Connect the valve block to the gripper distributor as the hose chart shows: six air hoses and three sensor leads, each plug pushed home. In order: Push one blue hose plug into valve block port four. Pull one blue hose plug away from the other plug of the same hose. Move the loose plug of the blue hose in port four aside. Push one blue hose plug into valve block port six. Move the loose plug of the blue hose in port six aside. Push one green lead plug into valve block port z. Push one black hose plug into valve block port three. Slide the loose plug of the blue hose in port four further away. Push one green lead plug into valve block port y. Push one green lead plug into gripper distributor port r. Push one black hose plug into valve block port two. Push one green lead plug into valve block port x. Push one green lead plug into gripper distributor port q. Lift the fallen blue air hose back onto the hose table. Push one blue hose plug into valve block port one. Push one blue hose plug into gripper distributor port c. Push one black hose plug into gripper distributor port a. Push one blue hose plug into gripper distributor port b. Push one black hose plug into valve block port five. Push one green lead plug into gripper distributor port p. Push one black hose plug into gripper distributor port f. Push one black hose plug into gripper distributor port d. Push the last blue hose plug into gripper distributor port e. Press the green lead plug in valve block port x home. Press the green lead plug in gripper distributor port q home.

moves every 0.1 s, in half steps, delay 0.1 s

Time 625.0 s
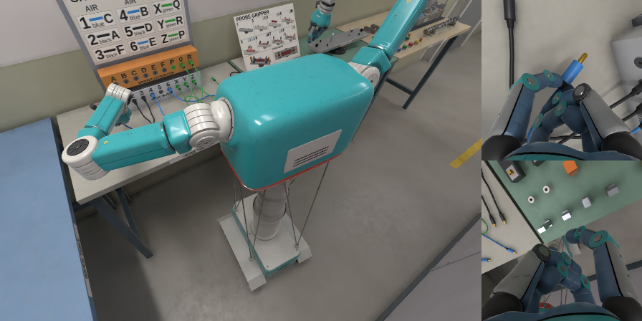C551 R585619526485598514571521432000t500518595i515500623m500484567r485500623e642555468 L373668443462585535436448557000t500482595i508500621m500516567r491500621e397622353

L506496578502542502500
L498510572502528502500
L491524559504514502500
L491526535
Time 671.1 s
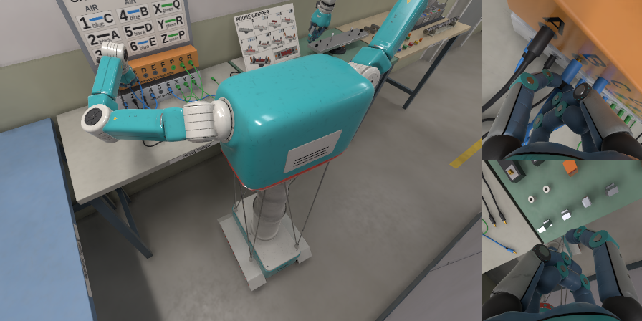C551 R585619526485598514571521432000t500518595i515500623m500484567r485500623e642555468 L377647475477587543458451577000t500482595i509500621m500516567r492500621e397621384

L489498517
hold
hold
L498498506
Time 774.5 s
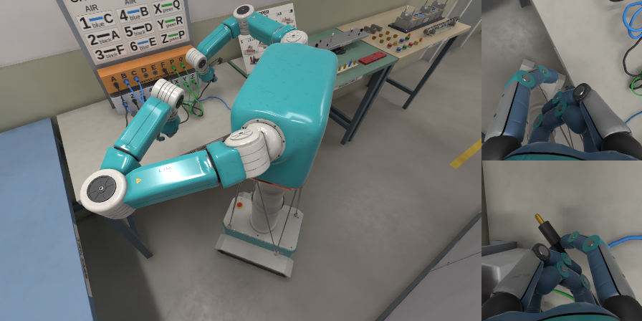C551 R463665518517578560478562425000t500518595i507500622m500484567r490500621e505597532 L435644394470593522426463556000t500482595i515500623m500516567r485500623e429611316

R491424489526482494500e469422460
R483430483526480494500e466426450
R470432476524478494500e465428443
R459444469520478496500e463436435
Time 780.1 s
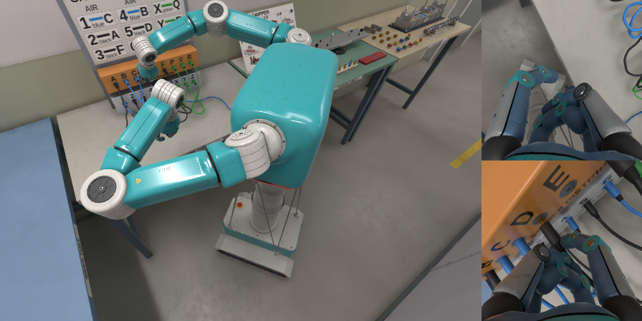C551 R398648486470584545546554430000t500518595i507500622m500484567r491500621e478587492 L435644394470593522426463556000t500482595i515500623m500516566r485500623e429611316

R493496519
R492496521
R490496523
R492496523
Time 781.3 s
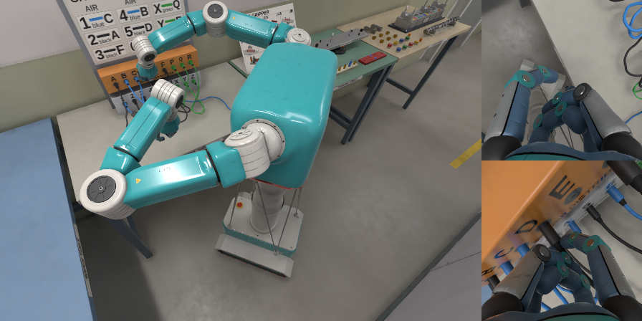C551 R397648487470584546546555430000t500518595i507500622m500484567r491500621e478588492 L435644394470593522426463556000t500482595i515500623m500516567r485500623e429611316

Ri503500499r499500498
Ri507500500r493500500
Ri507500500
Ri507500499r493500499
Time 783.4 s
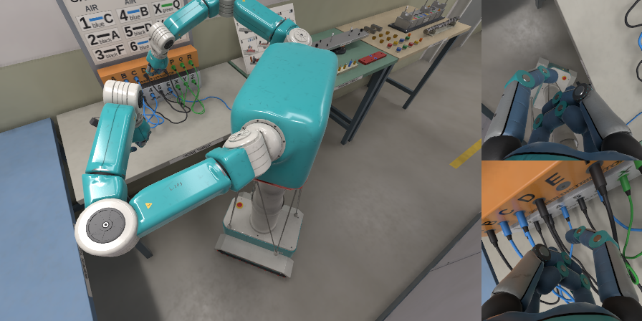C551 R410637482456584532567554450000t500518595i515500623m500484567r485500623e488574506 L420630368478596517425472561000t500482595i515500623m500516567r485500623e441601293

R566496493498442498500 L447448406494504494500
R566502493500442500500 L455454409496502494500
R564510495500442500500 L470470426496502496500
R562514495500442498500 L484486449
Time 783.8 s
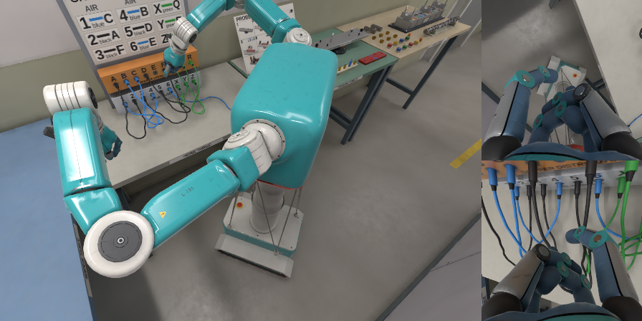C551 R426637480447584507583554489000t500518595i515500623m500484567r485500624e506573526 L409620347484598514426479564000t500482595i515500623m500516567r485500623e453592282

R562516497500442498500e560506546 L494494474
R562520495500442498500
R560520493500442500500 L502498498
R560522495498440500500
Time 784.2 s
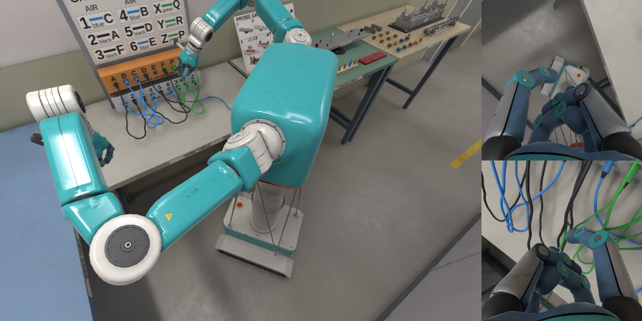C551 R439642479449585484581553526000t500518595i515500623m500484567r485500624e518575535 L408619343484598514426479564000t500482595i515500623m500516567r485500623e455592280

R560520495500440498500
R558520494500442500500 L502496500
R558520494500440500500
R560522495502440500500
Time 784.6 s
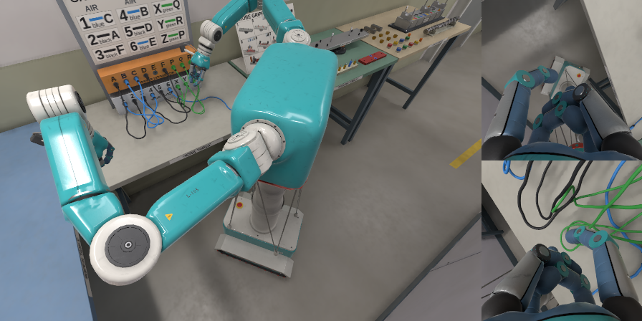C551 R451646477460585466565553554000t500518595i515500623m500484567r485500624e526579540 L409619343484598513426479564000t500482595i515500623m500516567r485500623e455592280

R560522493502440500500
R558520492500440500500e519516511
R558520492500440500500e511518507
R558522492502440500500
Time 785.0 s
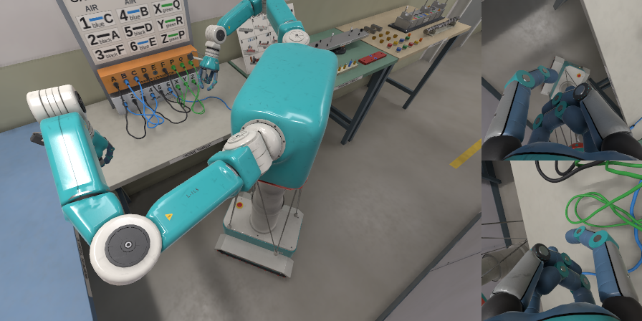C551 R464651476478585452535552578000t500518595i515500623m500484566r485500624e531583543 L409619343484598513426479564000t500482595i515500623m500516567r485500623e455592280

R558522492502440500500
R558520492500440500500
R558520492500440500500
R558522492500442500500
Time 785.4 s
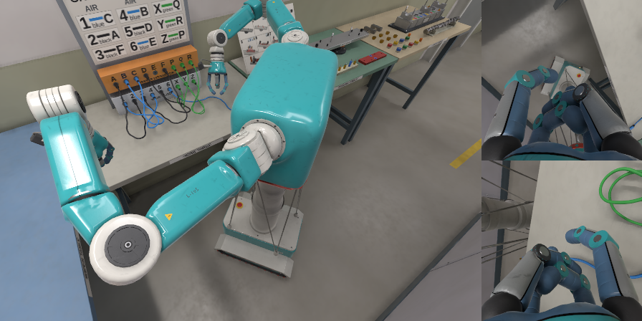C551 R479657474504586449493551585000t500518595i515500623m500484567r485500624e532589545 L409619343484598513426479564000t500482595i515500623m500516567r485500623e455591280

R557522490500442500500e484512497
R557520490502440500500
R557520490502440502500
R557524490500442502500
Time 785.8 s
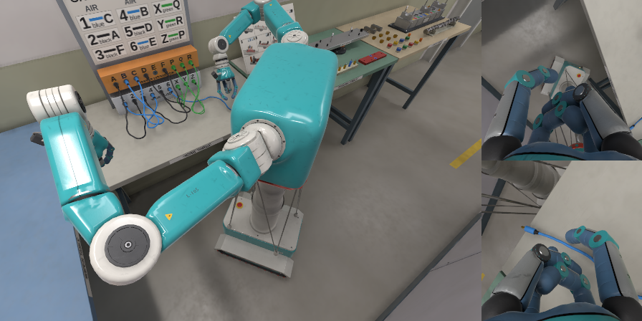C551 R492663472525586456456551574000t500518595i515500623m500484567r485500624e528592544 L408619343484598513426479564000t500482595i515500623m500516567r485500623e455591280

R559530487500442500500
R559536487502446500500
R547548486502460500500e469524492
R533556487500478500500
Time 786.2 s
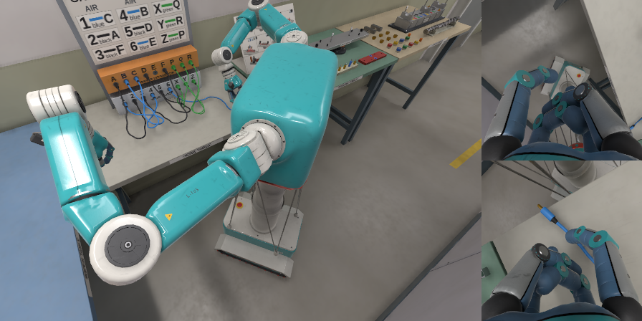C551 R504671470540587469431550553000t500518595i515500623m500484567r485500624e522598542 L409619343484598513426479564000t500482595i515500623m500516567r485500623e455592280

R519546490500492500500
R512530495500498500500
R504514498
R502504498
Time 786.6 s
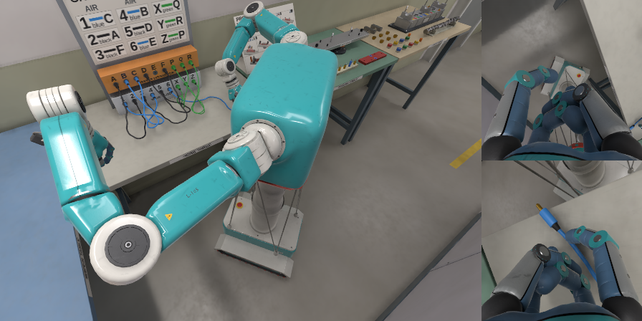C551 R507679469541586471429550549000t500518595i515500623m500484567r485500624e520602542 L409619343484598513426479564000t500482595i515500623m500516567r485500623e455592280

hold
hold
R506502498500498500500
R512508495
R517512493502496500500
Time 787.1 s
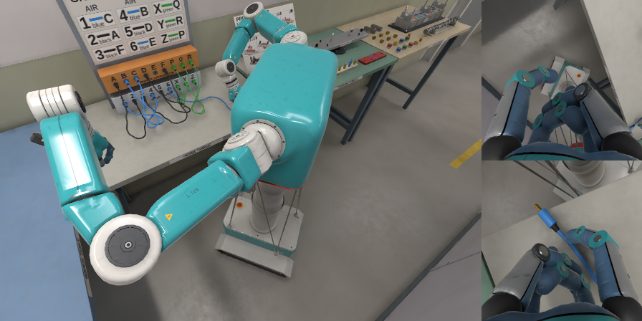C551 R507680468541586471429550549000t500518595i515500623m500484566r485500624e519604541 L409619343484598513426479564000t500482595i515500623m500516566r485500623e455592280

R519514490502494500500
R517516491
R513518491
R510518493
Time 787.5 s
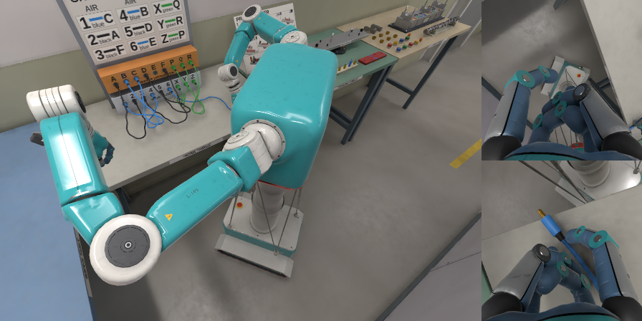C551 R511683467542587473428550547000t500518595i515500623m500484567r485500624e518606541 L409619343484598513426479564000t500482595i515500623m500516567r485500623e455592280

R508514495
R504506498
hold
Ri501500502r499500501
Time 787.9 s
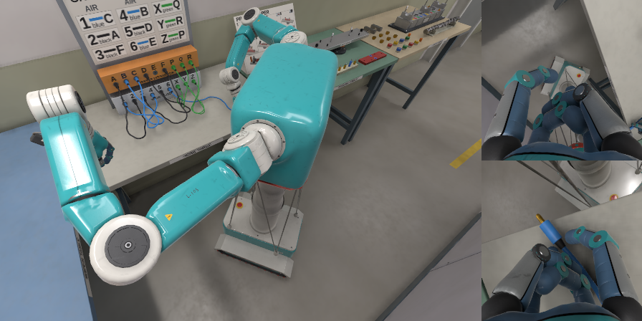C551 R512686466542587473428550547000t500518595i514500622m500484567r486500623e517608540 L409619343484598513426479564000t500482595i515500623m500516567r485500623e455592280

Rr498500501
Ri493500500r507500500
R504506500i488500495r512500495
Ri490500495r511500495
Ri496500498r504500498
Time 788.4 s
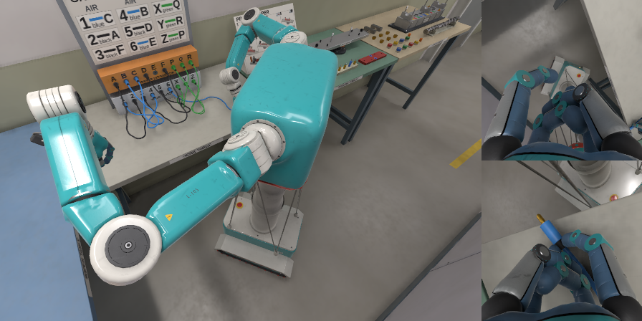C551 R512686465542586473428550547000t500518595i508500622m500484567r491500622e517608540 L409619343484598513426479564000t500482595i515500623m500516567r485500623e455592280

Ri499501500r500501500
Ri500501501r499501501
Ri501501502r498501502
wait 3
Ri486500491r514500491
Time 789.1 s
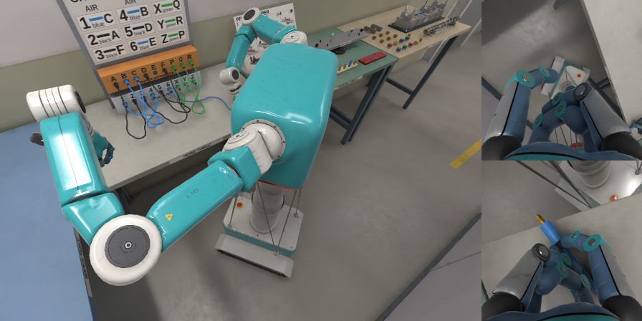C551 R512686465542586473428550547000t500518595i508500622m500484566r490500622e517608540 L409619343484598513426479564000t500482595i515500623m500516567r485500623e455592280

hold
hold
Ri487500492r513500492
hold
hold
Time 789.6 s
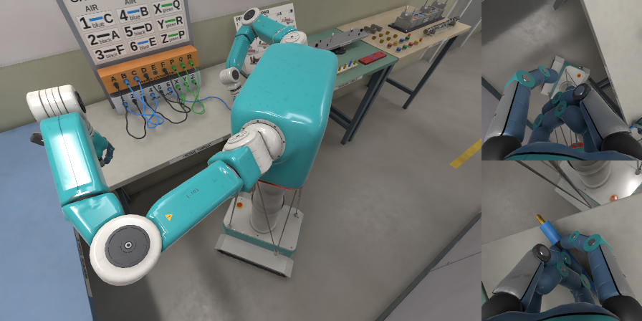C551 R512686465542586473428550547000t500518595i507500621m500484567r491500621e517608540 L409619343484598513426479564000t500482595i515500623m500516567r485500623e455592280

Rr513500493
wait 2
R500494500
R498482500500502500500
R482460503500514502500
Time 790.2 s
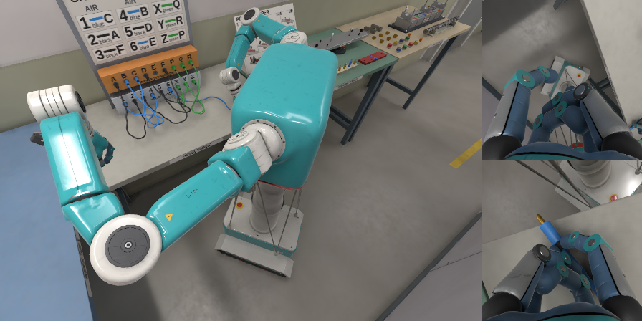C551 R512685465542586472428550548000t500518595i507500621m500484567r490500621e518607540 L408619343484598513426479564000t500482595i515500623m500516567r485500623e455592280

R464442505500526502500e519458509
R450436504498538498500i487500491r514500492e521454510
R442436504496544496500
R438436505494546496500i486500491
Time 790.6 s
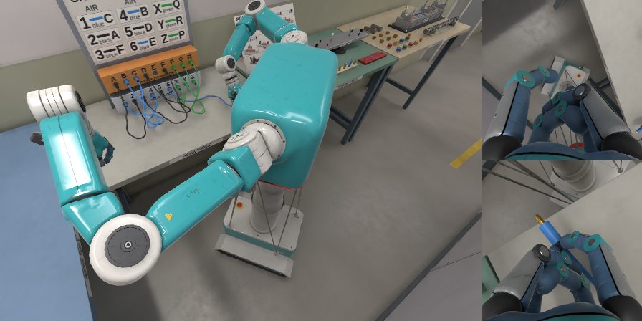C551 R501672466534586461443551564000t500518595i507500621m500484567r491500621e522598543 L408619343484598513426479564000t500482595i515500623m500516567r485500623e455591280

R438436503494548496500
R440438503494550496500
R440440503492550497500
R440446503490548497500
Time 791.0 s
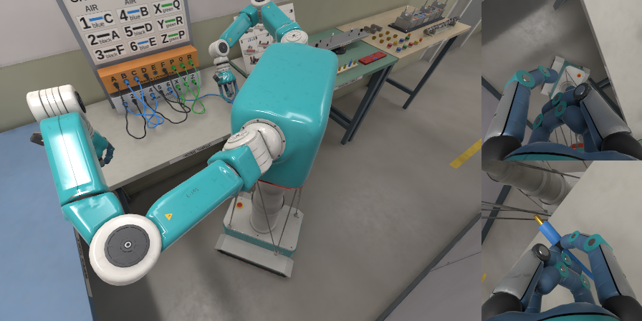C551 R487659466519583447472557578000t500518595i507500621m500484566r491500621e527593544 L409619343484598513426479564000t500482595i515500623m500516566r485500623e455591280

R444452500492548499500
R446458500492550501500e516478501
R448462500492550501500
R448466500492548501500
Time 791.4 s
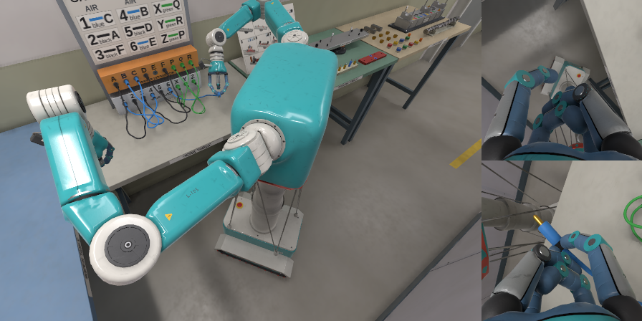C551 R476650466501579439498561579000t500518595i507500621m500484567r491500621e530590544 L409619343484598513426479564000t500482595i515500623m500516567r485500623e455591280

R448468500490548501500
R450470500492550503500
R452472500492550505500
R454474498494550504500
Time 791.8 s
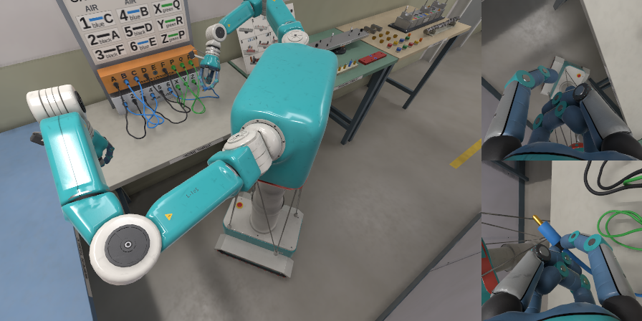C551 R464644466477575438526566570000t500518595i507500621m500484567r491500621e532586544 L408619343484598513426479564000t500482595i515500623m500516567r485500623e455592280

R458478497494550502500e491460487
R460482499496548502500
R464484499496546502500
R468488498498546502500e479488490
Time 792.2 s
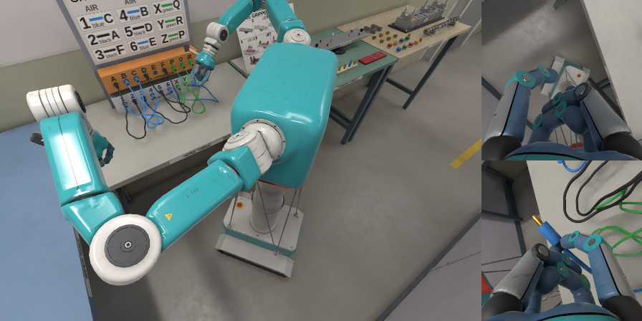C551 R453639466452572449549570552000t500518595i507500621m500484567r491500621e529577540 L409619343484598513426479564000t500482595i515500623m500516567r485500623e455592280

R468490498498546502500e473512494
R464492501498548504500
R462490501498550504500
R464490499498552504500
